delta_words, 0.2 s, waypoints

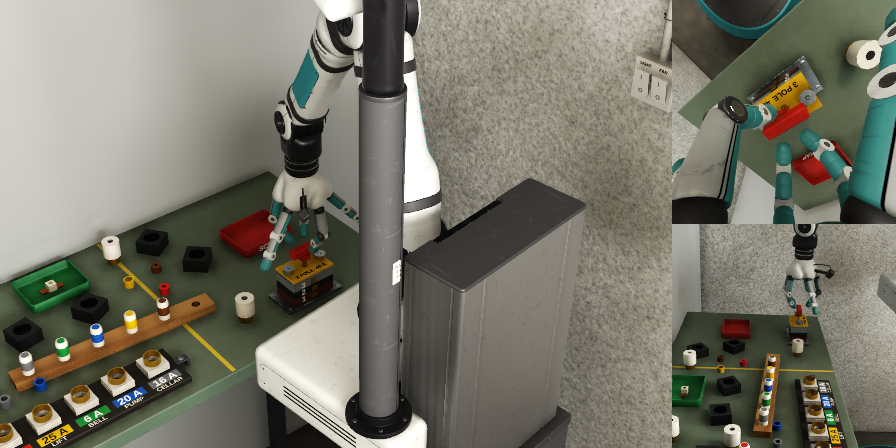R -72 1123 1564, 0 100 0, -63 0 78, 36, tips 0 -26 147, 113 -36 129, 15 21 147, -16 21 147, -110 -36 132. Base. Camera 1250, -1 57 82, 100 1 0

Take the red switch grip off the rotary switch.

R left 1 down 14 close 19t500511500i500500500m493491500r507491500l498499498 B500500500
